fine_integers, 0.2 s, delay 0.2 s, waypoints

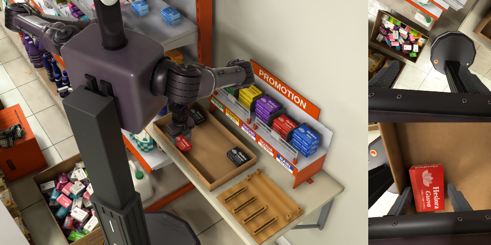R 292 -48 855, 0 0 -100, 90 -43 0, 65. L 260 291 1058, 0 0 -100, 0 -100 0, 110. Base. Camera -718 -750 2240, 58 39 -72, 52 -86 -5
29171,-4798,85452,26535,16770,-18,6469,26002,29148,105776,31409,-1,-33,11000,0,0,0

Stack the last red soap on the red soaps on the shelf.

29217,-4781,85538,26603,16670,-1,5169,26019,29124,105808,31418,-3,-17,11000,3,14,-1
